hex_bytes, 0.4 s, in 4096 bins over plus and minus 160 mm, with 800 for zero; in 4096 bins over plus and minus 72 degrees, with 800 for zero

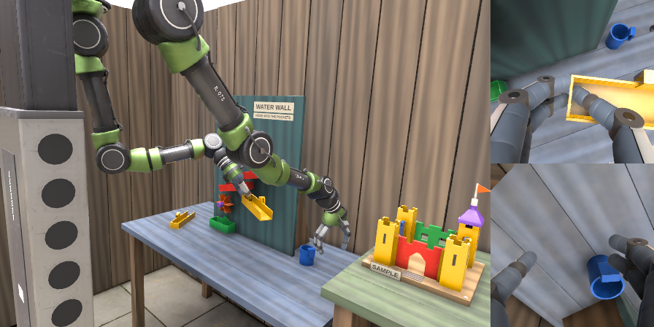R 331 489 1043, 0 100 0, -96 0 -27, 78, tips 0 -48 146, 12 47 147, -12 47 146. L 24 341 1147, 51 82 27, 38 6 -92, 0, tips 0 5 144, 12 -8 146, -12 -8 146. Base. Camera 588, 1 18 98, 100 -4 0

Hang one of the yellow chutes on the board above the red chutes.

800800800800800800602800800800800800800800800800A7A4974618D67EC767FFF800810814800800800800800800800800800
